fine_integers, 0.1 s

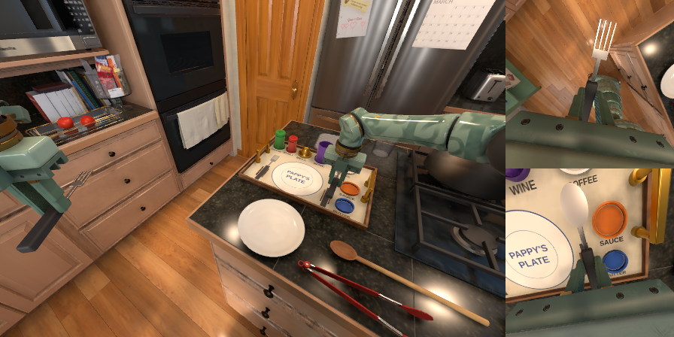R 553 -374 67, -1 -1 -100, -67 -75 1, 19. L 410 293 250, 0 0 -100, 1 -100 0, 19. Base. Head -10 39. Camera 139 -15 505, 76 -13 -63, -17 -98 0
55263,-37428,6734,29271,-11184,-59,1904,41014,29281,24969,31406,88,-45,1905,0,0,0,-1741,6809

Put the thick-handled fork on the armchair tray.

55305,-37449,6793,29283,-11171,-28,0,40987,29296,24988,31405,88,-49,7,2,2,1,-1739,6809
